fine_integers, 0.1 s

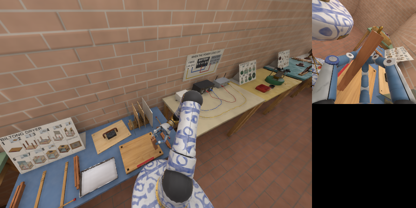R 343 -48 956, -25 95 -21, 96 27 10, 17, tips 0 -27 147, 8 9 141, -8 8 141. Base. Camera 14 112 1616, 66 -35 -67, -47 -88 0
34275,-4756,95571,-10848,-15597,-9940,1743,0,-2681,14679,771,861,14126,-827,839,14146,0,0,0

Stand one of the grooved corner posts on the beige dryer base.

33765,-8687,95385,-11435,-13758,-10555,197,0,-87,13382,1371,-625,13979,-1335,-645,13996,3,-24,2
